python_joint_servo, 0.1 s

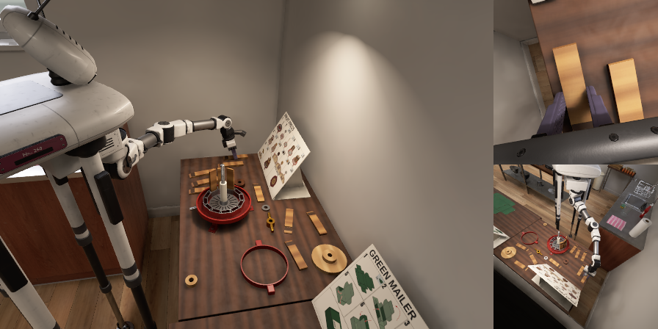R joints -27 80 94 42 87 67 31, 962 24 801, 18 -18 -97, -71 -70 0, 32. Torso joints 669. Base. Camera -186 -852 1730, 68 47 -57, 58 -82 2
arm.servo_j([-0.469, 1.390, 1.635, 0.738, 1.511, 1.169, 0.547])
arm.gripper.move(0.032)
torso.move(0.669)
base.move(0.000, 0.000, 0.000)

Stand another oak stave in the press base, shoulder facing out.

arm.servo_j([-0.474, 1.399, 1.634, 0.750, 1.510, 1.177, 0.539])
arm.gripper.move(0.000)
